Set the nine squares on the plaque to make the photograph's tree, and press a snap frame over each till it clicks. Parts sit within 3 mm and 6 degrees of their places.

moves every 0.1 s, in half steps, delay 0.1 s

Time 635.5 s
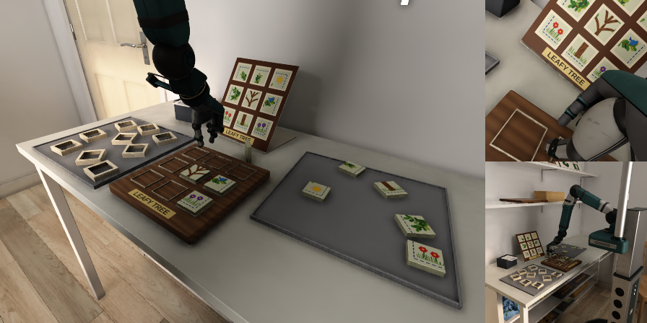C530 R479571399488599502564506576011t516528624i515563625m506544574e455434351

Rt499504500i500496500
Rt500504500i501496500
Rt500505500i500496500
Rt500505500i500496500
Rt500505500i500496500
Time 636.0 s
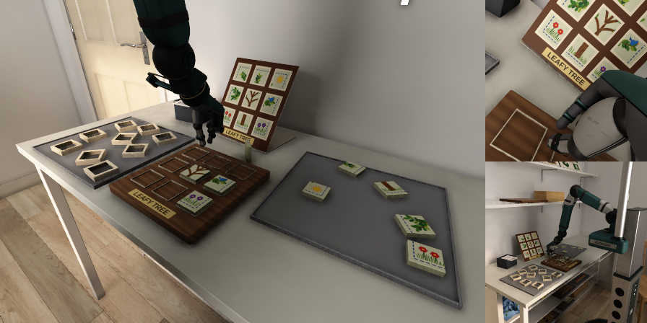C530 R479571399488599502564506576001t515534624i516557625m506544574e455434351

Rt500505500i501496500
R502500499499498498500t500494500i500503500
R507498502495490494500t500481500i499521500
R512496506493478488500t500469500i499531500
R518494511489464478500i499527500
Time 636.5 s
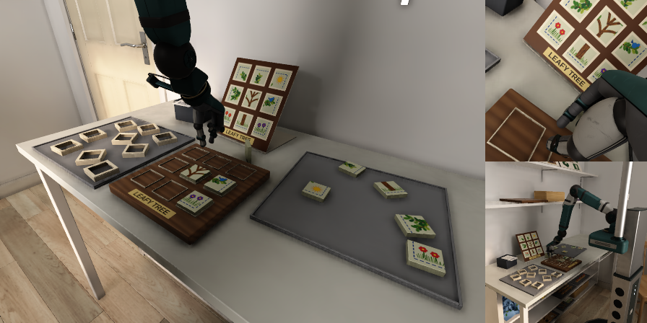C530 R480571399491600499561506579014t515526625i516567626m506544574e455434351

R525494514486454471500
R529496516486448465500
R531498514490446460500
R535500514494446455500
R537502512496448451500
